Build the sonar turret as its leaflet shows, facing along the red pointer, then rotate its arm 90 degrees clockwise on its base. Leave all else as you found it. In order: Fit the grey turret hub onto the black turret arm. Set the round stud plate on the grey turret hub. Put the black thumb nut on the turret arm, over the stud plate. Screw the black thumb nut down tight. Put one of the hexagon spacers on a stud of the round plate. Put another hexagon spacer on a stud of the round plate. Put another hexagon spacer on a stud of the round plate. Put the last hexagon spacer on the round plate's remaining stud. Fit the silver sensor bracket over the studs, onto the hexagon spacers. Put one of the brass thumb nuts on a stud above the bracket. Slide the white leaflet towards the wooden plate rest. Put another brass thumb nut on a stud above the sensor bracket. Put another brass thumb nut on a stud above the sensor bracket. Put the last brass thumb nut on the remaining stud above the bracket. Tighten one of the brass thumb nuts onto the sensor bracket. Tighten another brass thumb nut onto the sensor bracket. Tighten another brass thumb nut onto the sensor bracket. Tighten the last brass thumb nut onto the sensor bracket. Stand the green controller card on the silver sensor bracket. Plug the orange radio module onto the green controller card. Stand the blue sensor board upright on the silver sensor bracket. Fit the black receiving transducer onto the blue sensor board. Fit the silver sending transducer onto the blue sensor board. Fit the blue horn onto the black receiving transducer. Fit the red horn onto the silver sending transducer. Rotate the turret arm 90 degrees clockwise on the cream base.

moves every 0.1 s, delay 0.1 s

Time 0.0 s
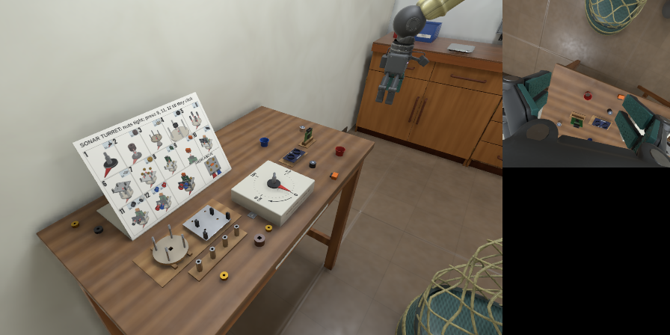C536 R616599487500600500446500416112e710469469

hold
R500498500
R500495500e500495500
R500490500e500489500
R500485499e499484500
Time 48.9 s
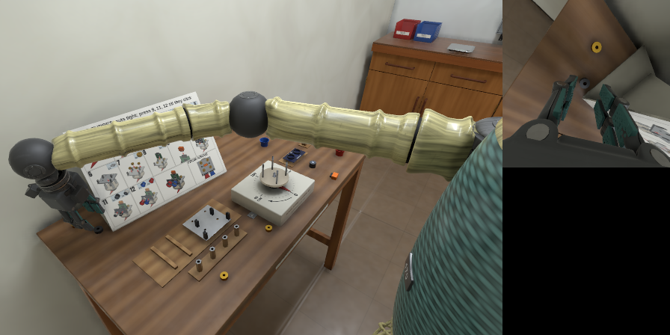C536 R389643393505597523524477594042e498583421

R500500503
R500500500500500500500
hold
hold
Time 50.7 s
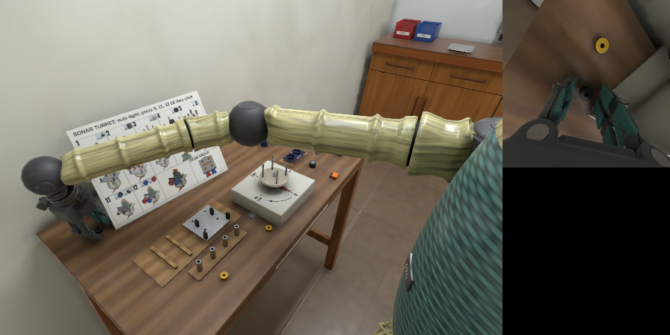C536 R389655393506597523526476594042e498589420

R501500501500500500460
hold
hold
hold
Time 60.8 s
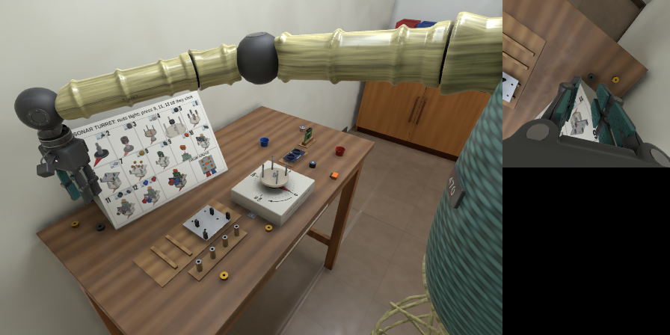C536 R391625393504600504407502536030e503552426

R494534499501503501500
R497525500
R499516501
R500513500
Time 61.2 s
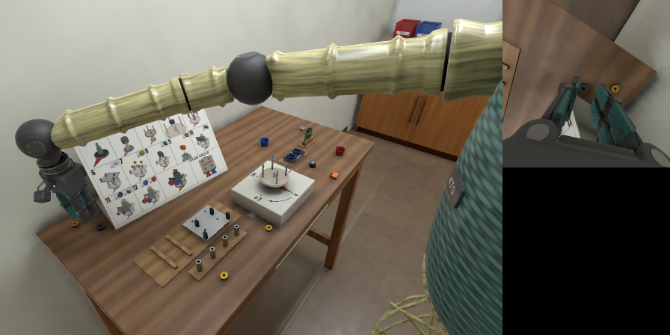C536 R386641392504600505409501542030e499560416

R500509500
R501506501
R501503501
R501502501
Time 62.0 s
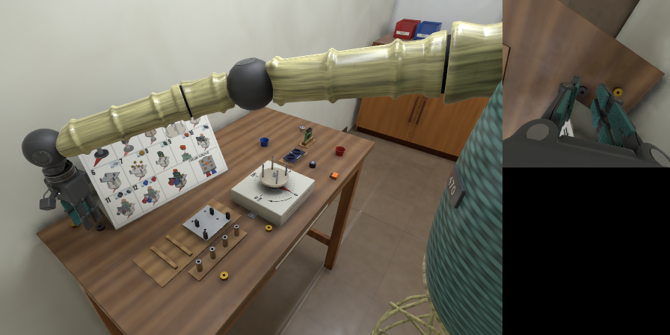C536 R386645392503600505409501542030e499561415

R502508499500501501505
R504516499
R504522499
R502522500
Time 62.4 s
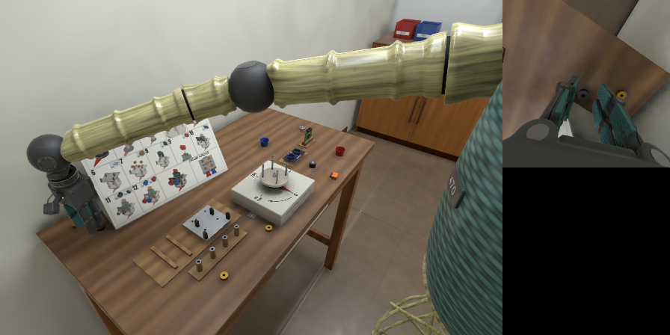C536 R387650392502600505410500543035e500563416

R501519499
R500512500
R501506500
R501502501
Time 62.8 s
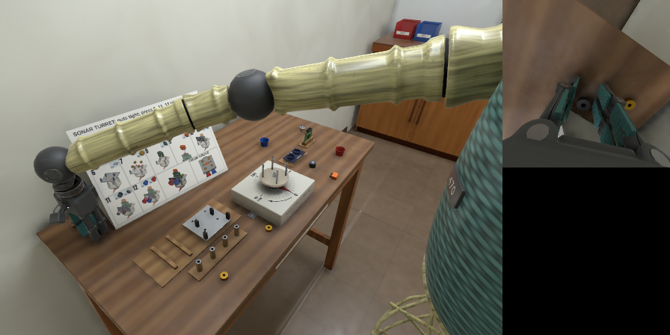C536 R388657392502600505410500543035e500567413

hold
R500500500
hold
hold
hold
R500500499
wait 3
R500500500500500500465
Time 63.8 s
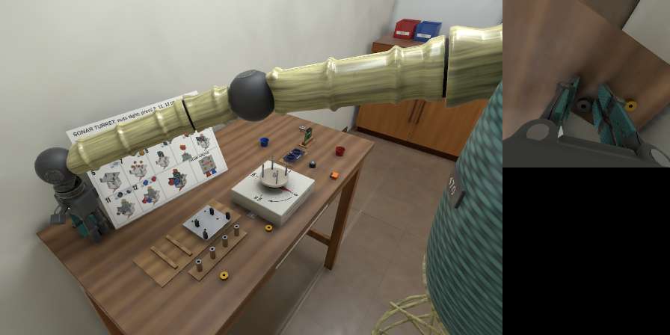C536 R388657392502600505410500543035e500567413

hold
hold
hold
hold
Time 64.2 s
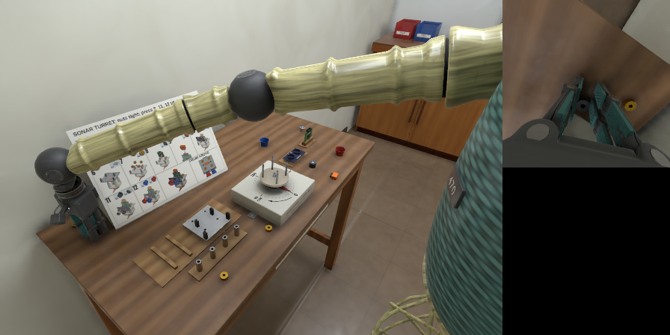C536 R388657392502600505409500543023e500567413

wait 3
R500499496
R501498491
R501497485
R501498482
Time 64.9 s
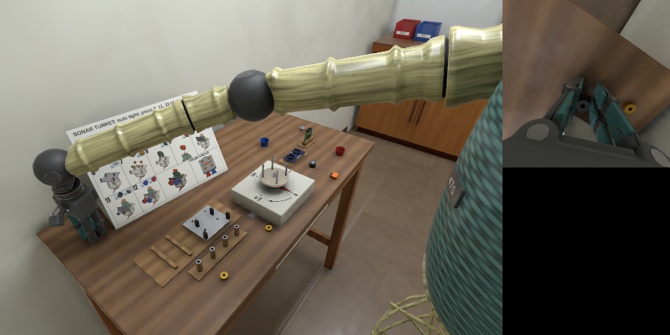C536 R388657390502600505410500543023e500567413

R500501482
R500503485
R500502489
hold
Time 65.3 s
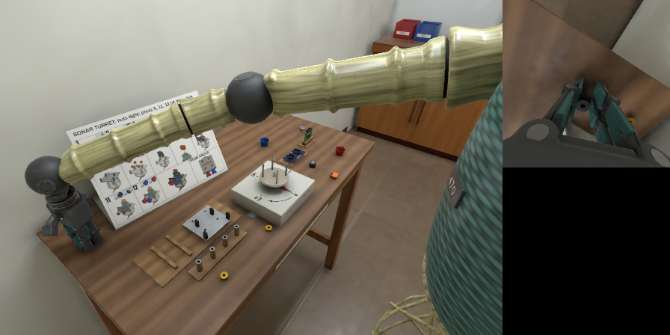C536 R388657382502600505410500543023e499567410

hold
R500500500
hold
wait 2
R501500501
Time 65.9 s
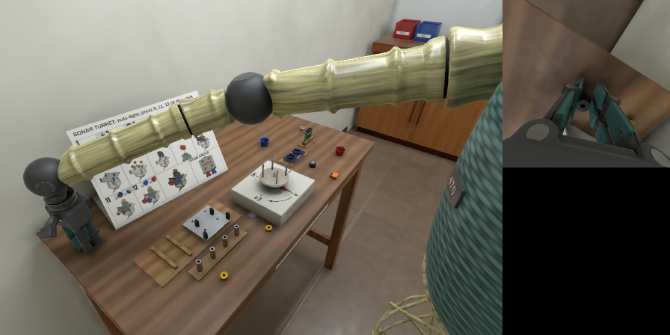C536 R388657382502600505409500543023e499567409

R501501502
hold
hold
hold
R500501500500500500515
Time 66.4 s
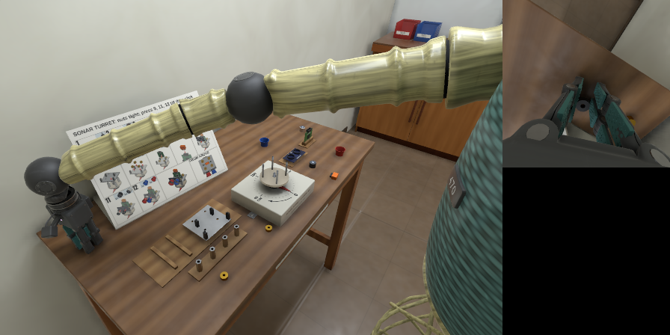C536 R388657382502600505410500543023e499567410

hold
hold
hold
R502500501
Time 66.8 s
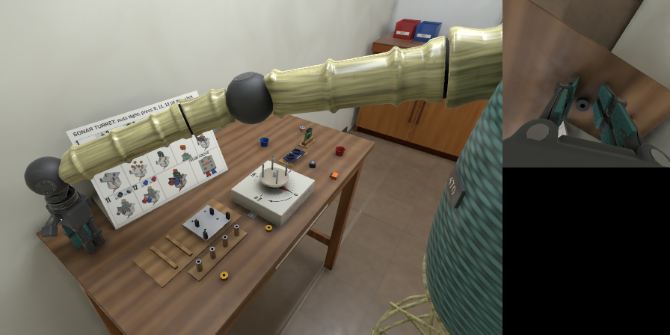C536 R388657382502600505410500543038e499567410

R504499506498500501500
R505499510497500501500e510505517
R504499510496500501500
R502499506497499501500
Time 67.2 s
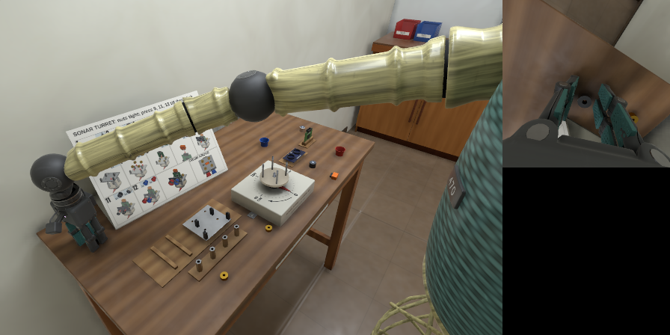C536 R390657385501600502410500543038e502569415

hold
R501499501
R501499501500501500500
hold
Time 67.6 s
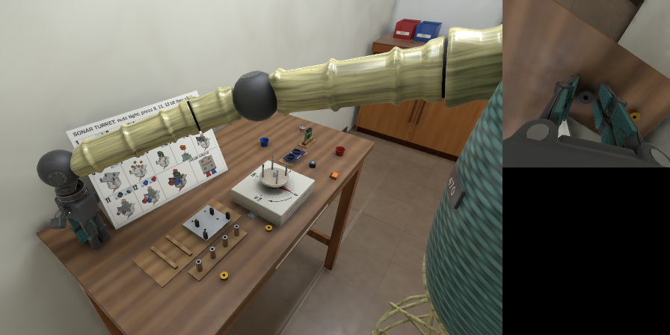C536 R390657387500600500409500542038e503569417

hold
hold
hold
R500500499
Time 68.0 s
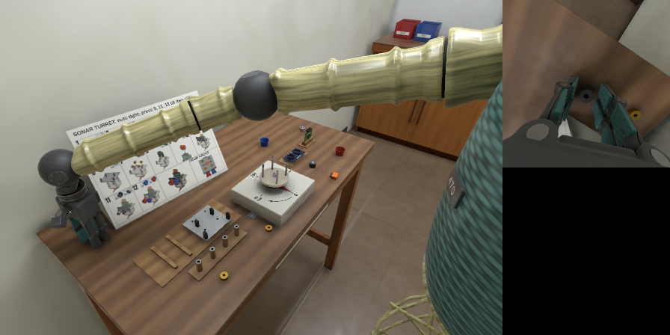C536 R390657387500600500410500543038e503569417

R499500499
hold
hold
hold
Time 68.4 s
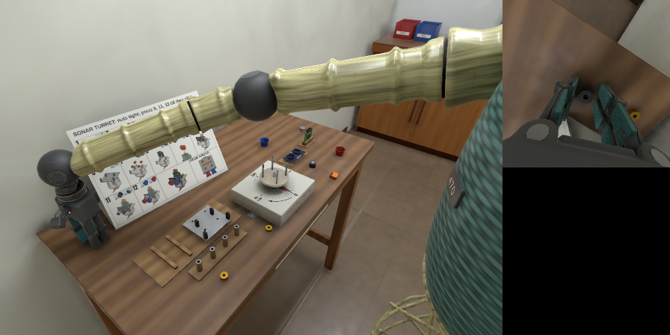C536 R390657386500600500410500543038e502569416

hold
R501500502
R501500503
hold
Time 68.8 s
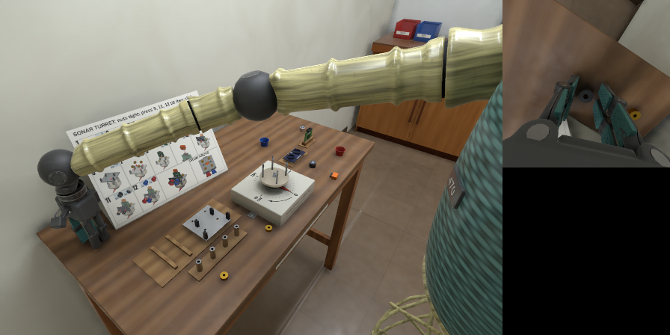C536 R390657387500600500410500543038e503569417

R500499499
R500499499
R500500500500500500462
hold
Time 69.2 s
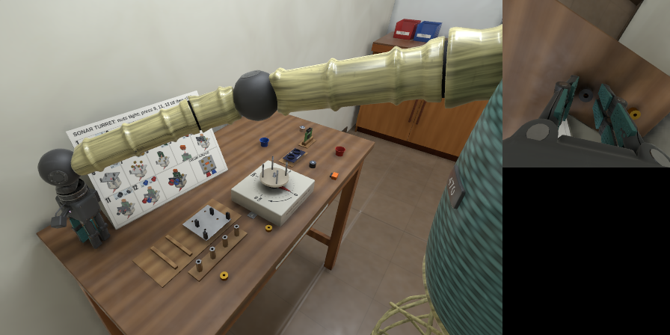C536 R390657387500600500410500543038e503569417

hold
hold
R501498499
R501489499
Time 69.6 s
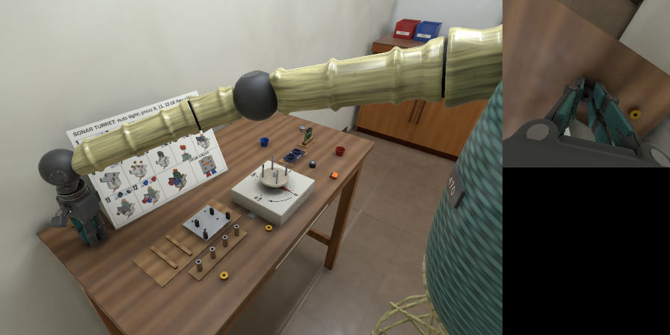C536 R390657387500600500410500543019e503569417

R501477500500499500500
R505462501500497500500
R513452504500494500500
R526450509500488500500
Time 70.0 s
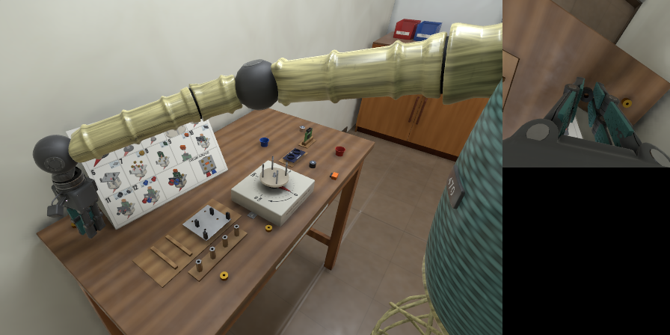C536 R393642388499600501408499538019e505561426

R541457515500481499500
R552470520499475499500e537486555
R559482523499472498500e543491554
R563490523499470498500e546494551
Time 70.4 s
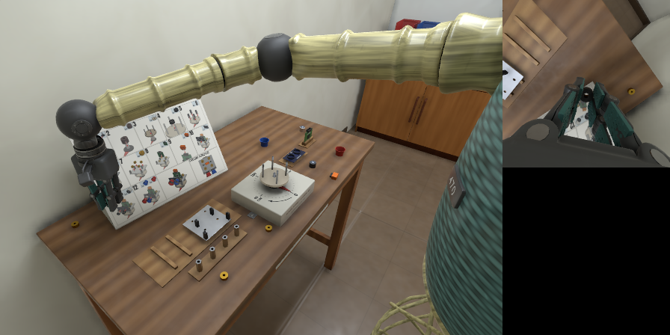C536 R410629394498600501401498511019e516554443

R563493522500469498500
R563494523500470498500
R563493523500470498500
R563494523500470498500e552491537
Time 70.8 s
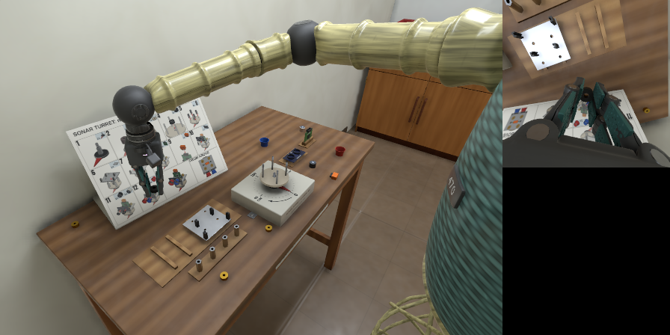C536 R437625404499600501406499466019e536550464

R562494522500470498500e553494533
R562495522500469498500
R562494523500469499500
R563494523500470499500
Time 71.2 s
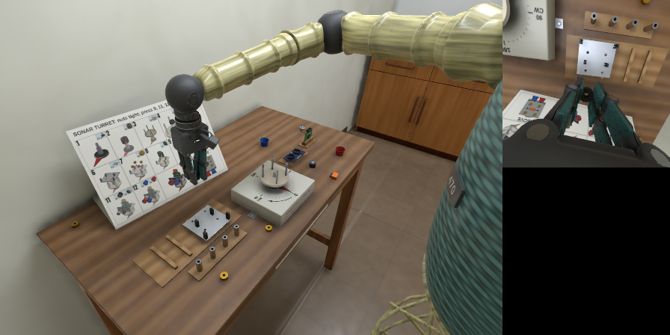C536 R464622413499600501430500428019e559546479

R564493523500470498500e562493522
R563493522500469498500
R564494523500470498500
R564494524500470499500
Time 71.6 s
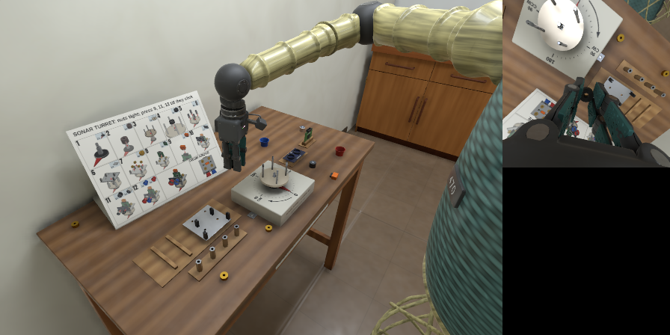C536 R494619424499600501473500404019e593541490

R561497523500471499500
R550507518500475499500
R537519513500482498500
R519524507500490498500e519507500
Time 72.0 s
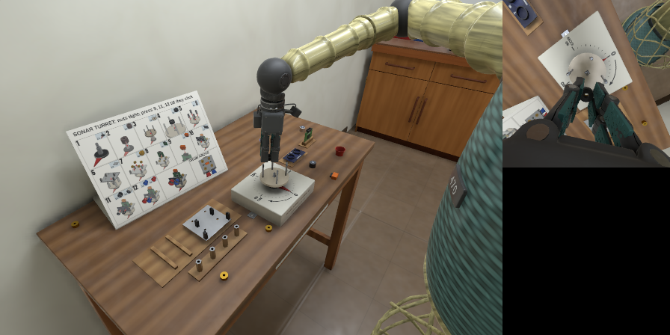C536 R514620432499600500507500400019e614538492

R506523501
R500517499
R500511499
R500507499
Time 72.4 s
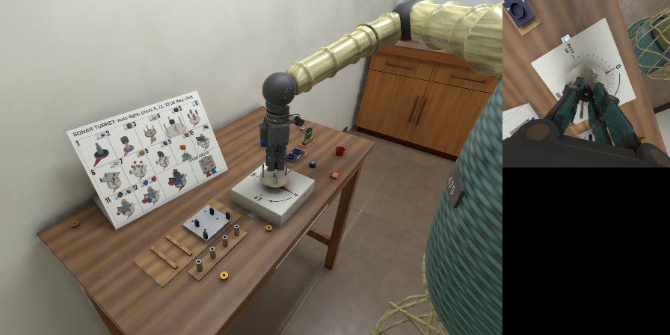C536 R517629433500600500512500401019e618540491

R500505499
R499504499
R499503499
hold
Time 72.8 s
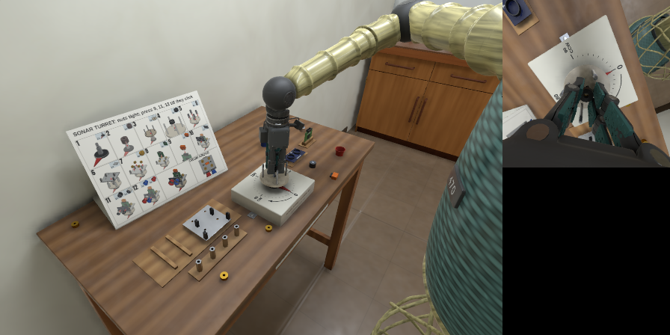C536 R517631433500600500512500401019e617541491

hold
hold
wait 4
R501500501
hold
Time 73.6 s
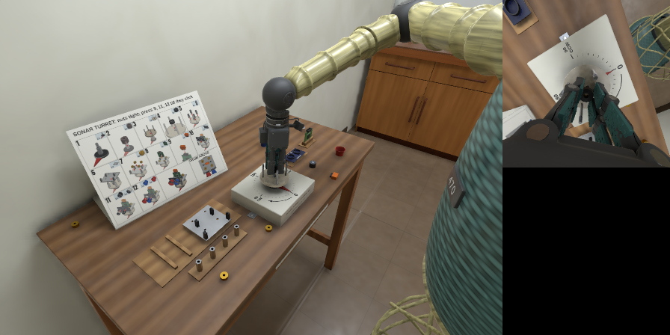C536 R517632433500600500512500401019e617541491

R501499500
hold
hold
R500500499
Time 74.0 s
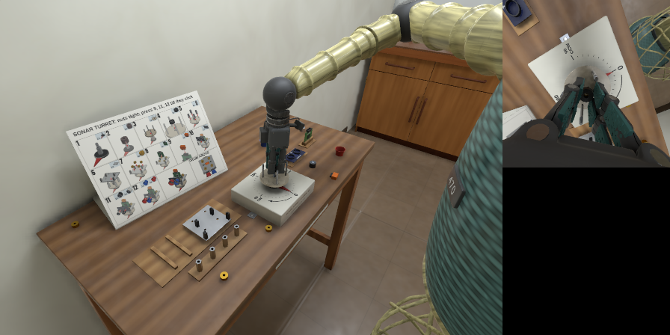C536 R518631433500600500512500401019e617541491

R499501498
R499502497501500499500
R499503497
R499504498
R499504499
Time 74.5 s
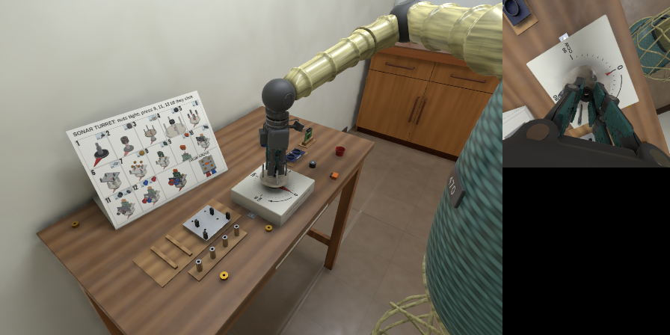C536 R517632432501600501512501401019e616541491

hold
hold
R500500500
R500501499
hold
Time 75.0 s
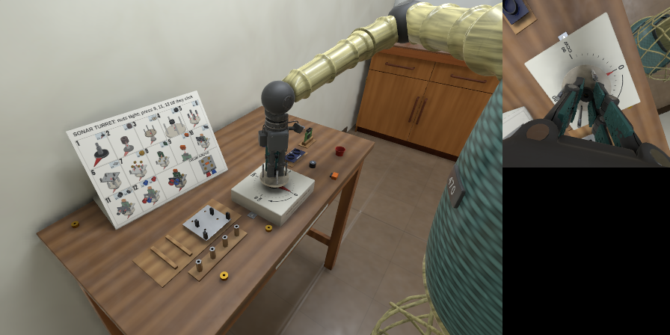C536 R517634432501600501512501401019e615542491

R500501499
hold
R500502500
R500504500
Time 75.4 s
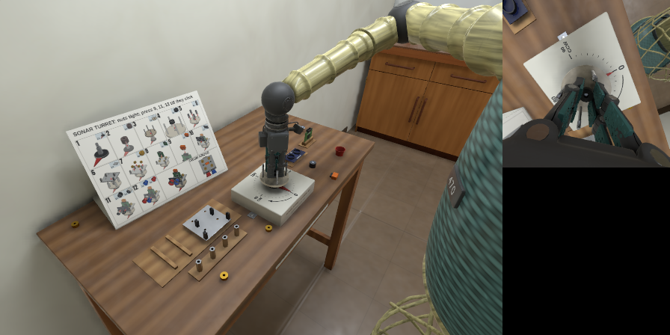C536 R517634432501600501512501401019e615542491

R500505499
hold
hold
R499500500
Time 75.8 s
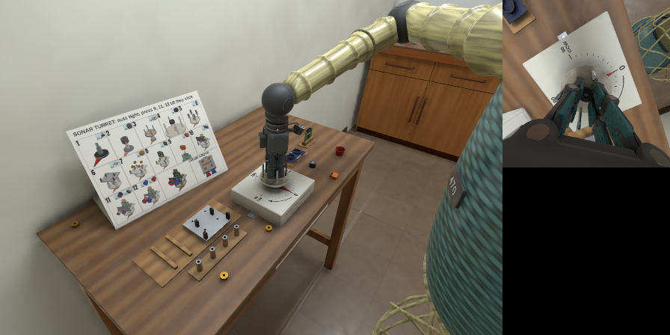C536 R517635432501600501512501401019e615542491

hold
hold
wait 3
R499500499500500500515
R499500499500500500511
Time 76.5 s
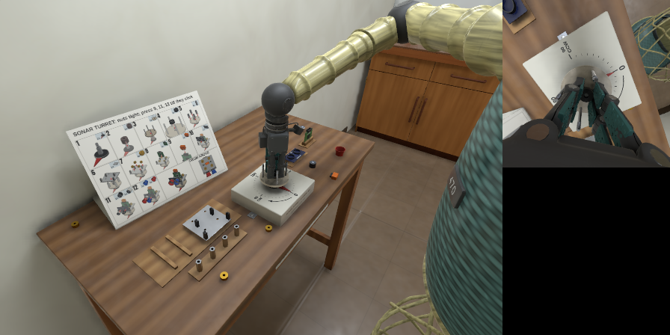C536 R517635432501600501512501401020e615542491

hold
hold
R501498499
R501494499
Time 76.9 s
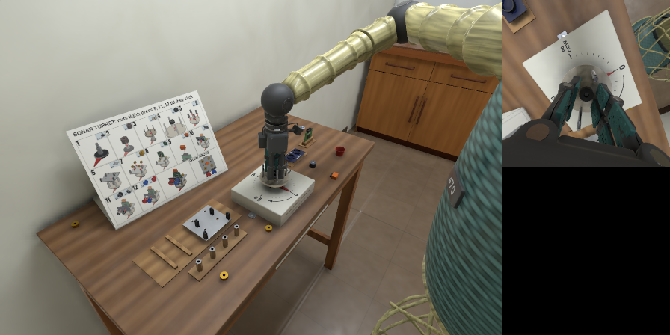C536 R517635432501600501512501401030e614542491

R500492500
R500492500
R500495499
hold
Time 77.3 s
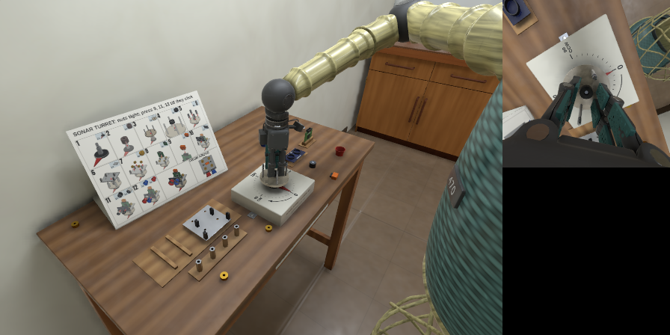C536 R517632432501600501512501401030e615541491

R500499499
hold
hold
R500500500500500500480
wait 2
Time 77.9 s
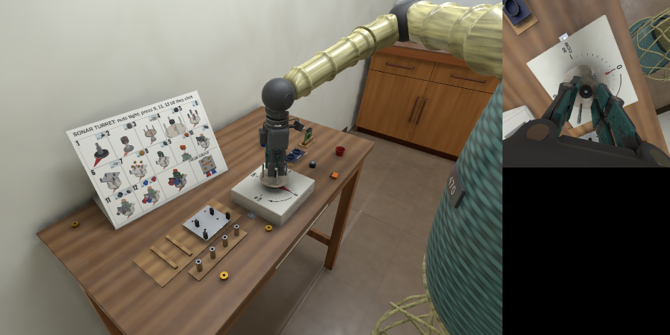C536 R517632432501600501512501401030e616541491

hold
R500502499
R500505499499500501500
R500506499499512501500
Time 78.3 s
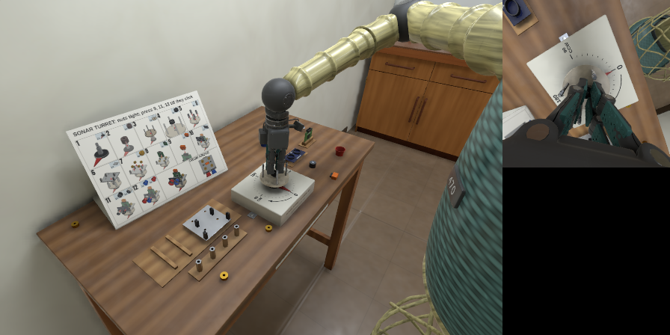C536 R517632432501600501512501401010e615541491

R500505500500532501500
R500505500500546500500e502505500
R500504500500551500500e503506500
R500504500500552500500e502505500
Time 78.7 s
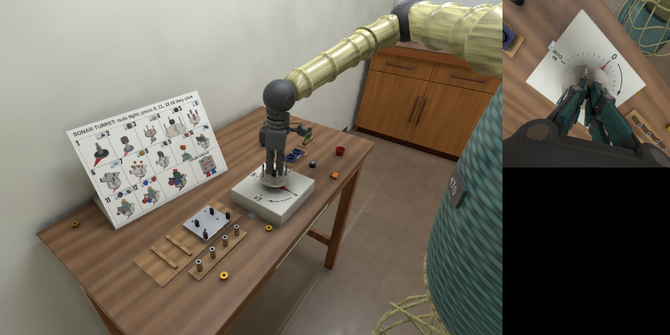C536 R517633432500600500473500404010e616542491

R500504499500552500500e500503500
R500504499500552500500e500503500
R500504499500552500500e501504500
R500504499499552500500e503505500
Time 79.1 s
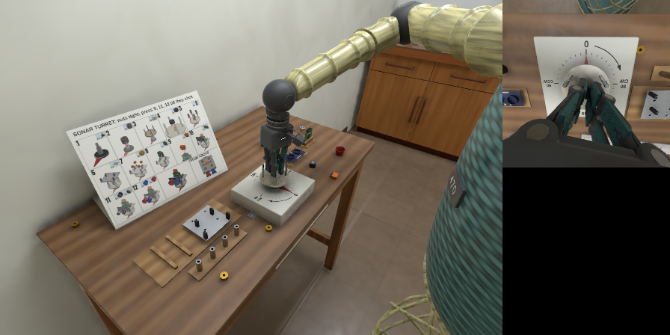C536 R517633432500600501413500450010e617543491

R500504499499552500500
R500504499500552500500
R500504499500552500500
R500504499500552500500e502505500
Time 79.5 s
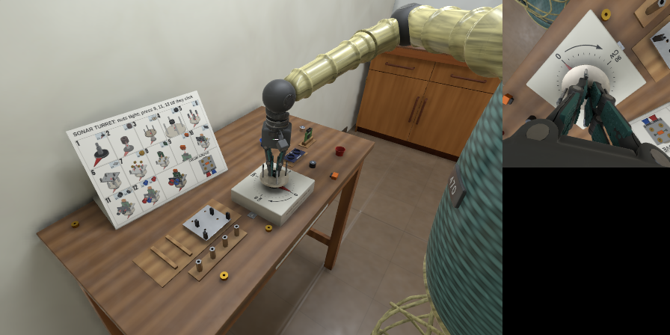C536 R517633432500600501406500534010e617544491

R500504499500552501500e502507499
R500504499500552501500e501505499
R500504499499552500500e502503500
R500504499499552500500e500504499
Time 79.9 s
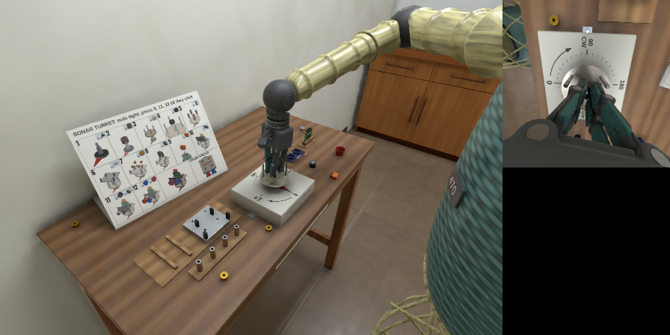C536 R517633432500600501456499590010e618545491

R500504499500552500500e499504499
R500504499500552500500e499504499
R499504499500552501500e502504500
R499504499500552501500e500505499
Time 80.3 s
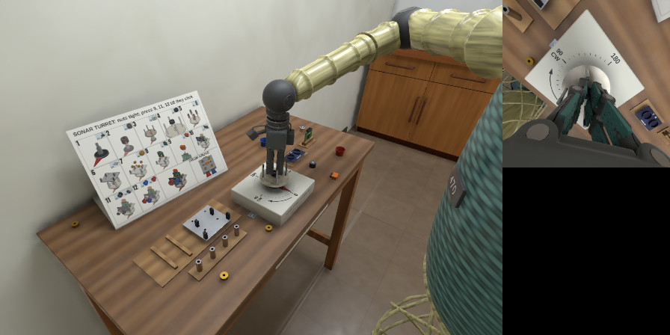C536 R517633432500600500522500598010e618546491

R499504499499552500500e502504500
R499505499499552500500e502504500
R499505499500552500500
R499505499500552500500
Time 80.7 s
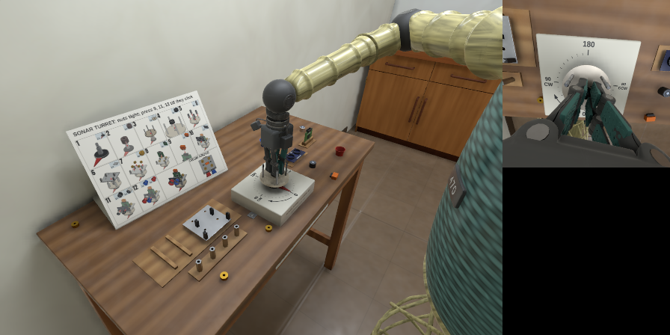C536 R517633432500600500583500555010e619548491

R499505499500552501500
R499505499500552501500e501506499
R499505499499550500500e502508499
R499505499499533500500e500505499
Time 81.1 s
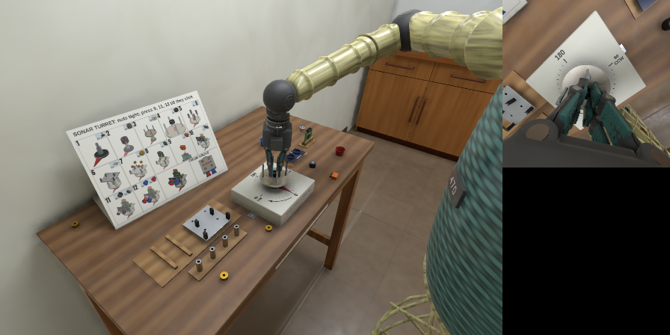C536 R517633432500600501596501472010e619549490

hold
hold
hold
R499502499500502500500
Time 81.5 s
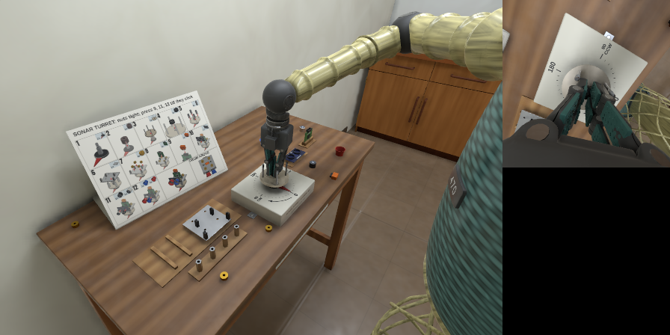C536 R517633432500600500589500454010e619549490

R499500499500501500500
R499499499500482500500
R500499500500460500500
R501498500500450500500
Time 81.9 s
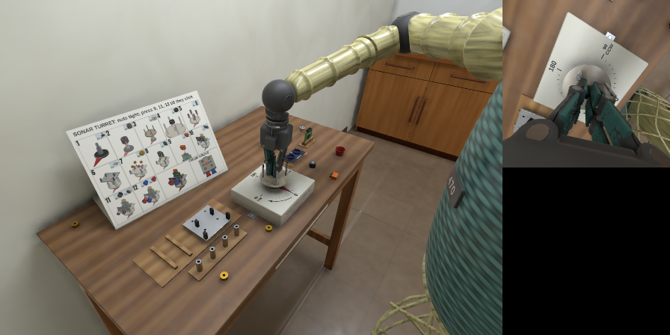C536 R517633432500600500593500463010e619549490

R501499500500449500500e501498500
R500500499500448500500
R500500499500448500500
R499499500500449500500e499499500
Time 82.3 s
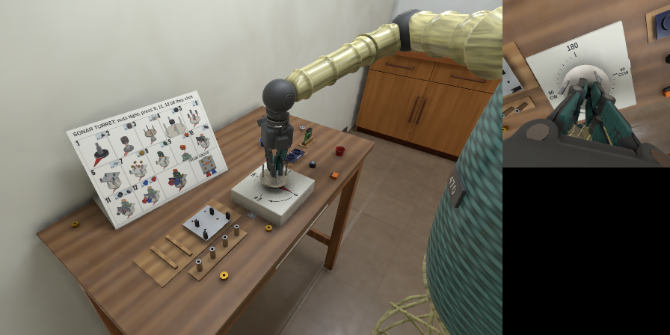C536 R517633432500600500593500537010e619547491

R500500500500449500500
R500500499500448500500
R500499499500448500500
R500500499500448500500e500499500
